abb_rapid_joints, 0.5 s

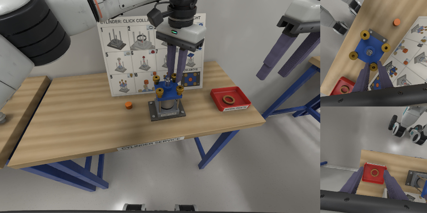R joints 123 54 -105 92 -71 102 -154, 463 -322 198, 0 0 -100, -19 98 0, 62. L joints 103 -5 -90 51 -79 97 -162, 524 -48 139, 0 0 -100, 64 77 0, 24. Torso joints 281. Base. Head 0 50. Camera 147 1 425, 64 1 -77, 1 -100 0
T_ROB_R: MoveAbsJ [123.4,54.3,-105.2,91.5,-70.6,101.8,-154.4], vmax, fine, tool0;
T_ROB_R: g_MoveTo 62.2;
T_ROB_L: MoveAbsJ [103.2,-5.4,-89.8,51.4,-78.8,97.4,-162.2], vmax, fine, tool0;
T_ROB_L: g_MoveTo 23.9;
Set_torso [281.1];
Set_base [0.0,0.0,0.0];
Set_head [0.5,50.3];

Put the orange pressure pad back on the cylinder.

T_ROB_L: MoveAbsJ [103.4,-5.4,-89.8,51.3,-78.8,97.6,-162.7], vmax, fine, tool0;
T_ROB_L: g_MoveTo 38.9;
Set_base [-0.1,0.0,0.0];
